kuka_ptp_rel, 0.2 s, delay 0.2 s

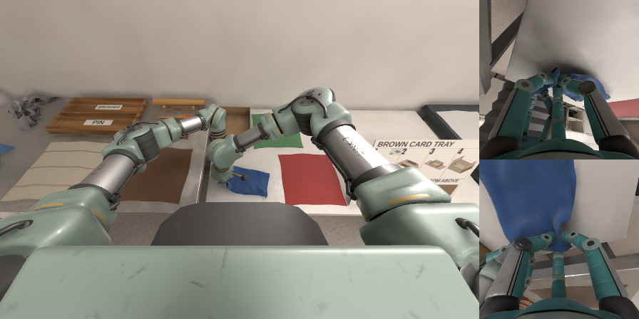R joints 82 -1 -121 95 88 -66 -5, 405 75 849, 9 8 -99, -64 77 1, 4, tips 0 -13 147, 10 4 147, -5 1 148. L joints 65 15 -86 63 -122 105 -8, 474 62 853, -39 -13 -91, 86 -40 -31, 5, tips 0 3 147, 10 -9 147, -11 -9 147. Torso joints 471. Base. Head 0 57. Camera 98 0 1493, 54 0 -84, 0 -100 0

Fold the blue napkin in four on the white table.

R: PTP_REL {A1 1.06, A2 2.26, A3 0.52, A4 4.08, A5 -2.67, A6 0.22, A7 0.86}
R: GRIP(4.4)
L: PTP_REL {A1 -0.84, A2 2.37, A3 2.40, A4 4.95, A5 0.18, A6 -2.75, A7 0.90}
L: GRIP(0.0)
